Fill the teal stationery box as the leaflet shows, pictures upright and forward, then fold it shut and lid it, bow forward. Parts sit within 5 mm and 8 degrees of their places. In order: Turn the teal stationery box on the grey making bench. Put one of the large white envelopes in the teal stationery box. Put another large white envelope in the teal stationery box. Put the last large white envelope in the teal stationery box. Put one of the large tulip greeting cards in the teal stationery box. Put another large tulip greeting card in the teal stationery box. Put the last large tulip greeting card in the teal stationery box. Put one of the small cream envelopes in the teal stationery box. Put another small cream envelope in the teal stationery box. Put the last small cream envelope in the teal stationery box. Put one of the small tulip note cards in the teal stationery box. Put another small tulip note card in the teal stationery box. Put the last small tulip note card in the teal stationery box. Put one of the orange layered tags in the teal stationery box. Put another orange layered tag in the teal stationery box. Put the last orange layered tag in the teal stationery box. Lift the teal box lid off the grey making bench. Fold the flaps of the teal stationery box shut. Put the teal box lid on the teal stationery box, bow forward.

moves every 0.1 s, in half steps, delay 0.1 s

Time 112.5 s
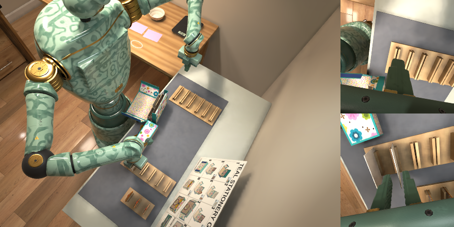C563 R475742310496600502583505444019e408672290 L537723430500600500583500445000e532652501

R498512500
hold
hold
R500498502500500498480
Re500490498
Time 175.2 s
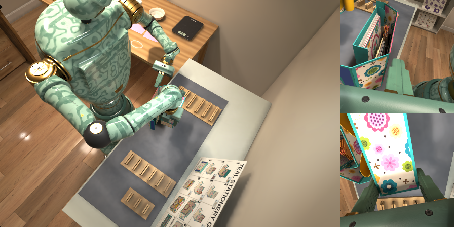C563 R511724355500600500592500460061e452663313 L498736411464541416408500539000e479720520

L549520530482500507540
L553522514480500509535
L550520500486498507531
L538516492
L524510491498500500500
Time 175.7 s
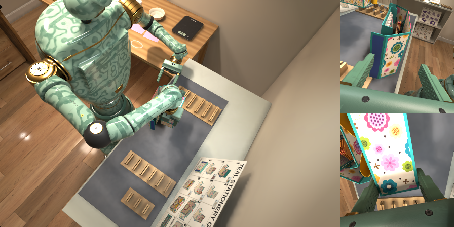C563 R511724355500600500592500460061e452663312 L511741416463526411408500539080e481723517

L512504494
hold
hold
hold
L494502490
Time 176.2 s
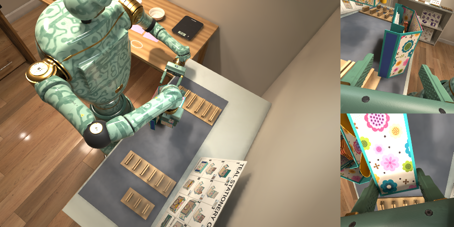C563 R511724355500600500592500460061e452663312 L513742415462526411408500539080e482724516

L489506476e495516482
L484512457e493524470
L478514443e496528462
L479516437e496530458
L479516437e496528456
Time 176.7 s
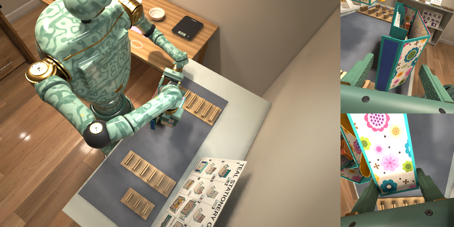C563 R511724355500600500592500460061e452663313 L508746403462526411408500539080e481730507

L482512447500498500500
L484510455
L486508461
L487508465
L489506474
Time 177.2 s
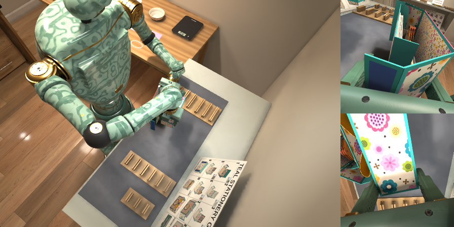C563 R511724355500600500592500460061e452663313 L504749390462526411408500539080e481735497

L491504478500500500497
L491504484
L492502490500500500497
L492498494
L492498496500498500497e490504496
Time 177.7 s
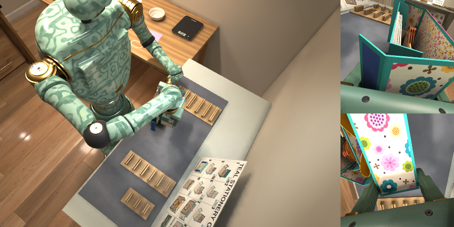C563 R511724355500600500592500460061e452663313 L502749385462526411408500539072e480736494

L494500498e488504498
L494500500500500500497e494502500
L494500502e496500502
L494500502500500500497e496500502
L496498502e496500502
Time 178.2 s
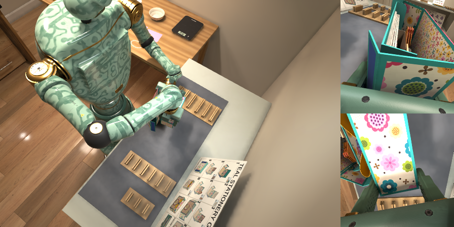C563 R511724355500600500592500460061e452663312 L500750385463526411408500539066e478737494

L496498502500500500497
L496498502
L496500502500500500497
L498500502
L500498500500500500497
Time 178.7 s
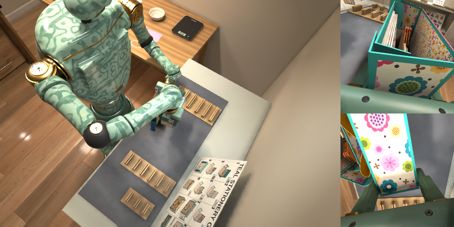C563 R511724355500600500592500460061e452663312 L500750386463526411408500538060e478737495

L500498500
L498500500500500500497
L498500500500500500505
hold
hold
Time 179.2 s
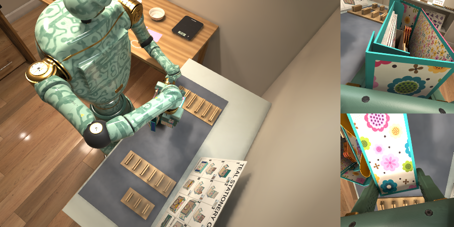C563 R511724355500600500592500460061e452663313 L499750386463526411408500539062e478737495

L498498496
L496498492
L494500492
L496500492
hold
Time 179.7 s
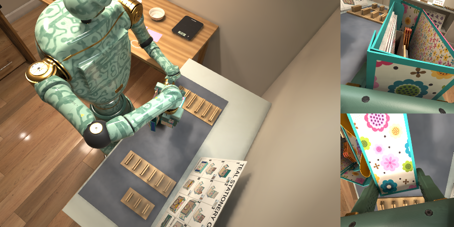C563 R511724355500600500592500460061e452663313 L499750384463526411408500539062e478737493

L498498498
L498500500500500498497
L498500500
hold
L500498500500500500497
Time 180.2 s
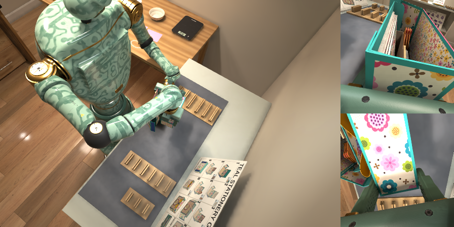C563 R511724355500600500592500460061e452663313 L499750384463526411408500539059e478737493

hold
hold
hold
R490502500506498506500 L498498500500500500497
R480504497513498515500
R472506495519498523500
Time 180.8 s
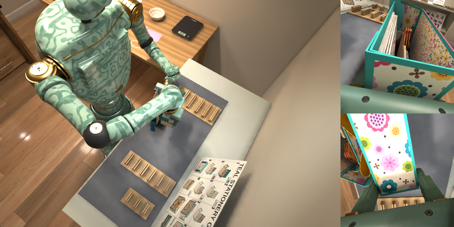C563 R510724354496600503592505461061e451664312 L499749384463526411408500539057e478737493

R468508495521496525500
R466510497521496525500
R466508499521498525500
R462506502517498521500
R460508510511498514500
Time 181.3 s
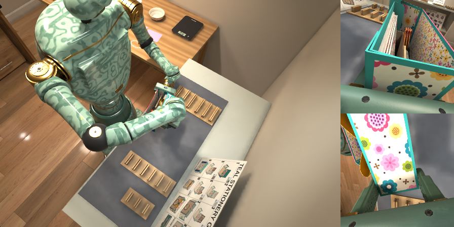C563 R501726353473594522589533467061e449667310 L499749384463526411408500539057e478737493

R465508521508500510500
R479504527504500506500
R497502532
R511498532
R511496528500500498500
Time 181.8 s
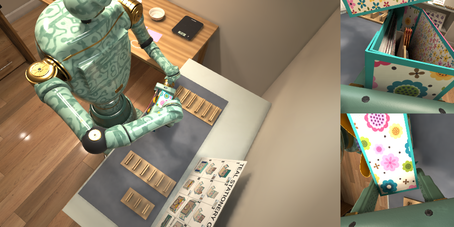C563 R496728360467591526586540470061e451670312 L499749384463526411408500539057e478737493

R505496522498502496500
R493494516496502492500
R486494511496500490500
R482494509496500488500
R480496509495502486500
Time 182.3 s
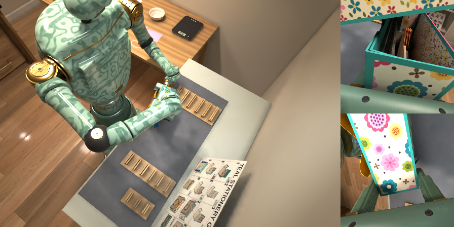C563 R495727365473593524589533468061e449670310 L498749384463526411408500539057e478737493

R482498509494502488500
R486498507494502488500
R490500506494502488500
R490502504495502486500
R492504504493502480500
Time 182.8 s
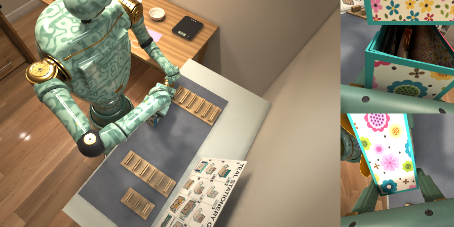C563 R491727367486597519591520465061e445671306 L499749384463526411408500539057e478737493

R494504504491502478500
R496506504491502480500
R500506502493502484500
R506504504
R508502508 L500500500
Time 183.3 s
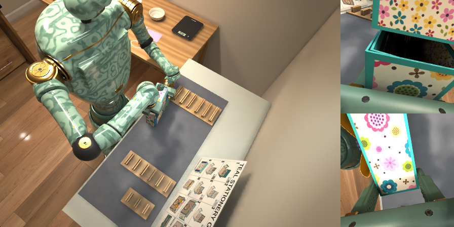C563 R490728367504599511592501462061e442671305 L499749384463526411408500539057e478737493

R508500510500500500500
R508500508
R506500508498500500500
R504500508496500500500
R502500506492500502500
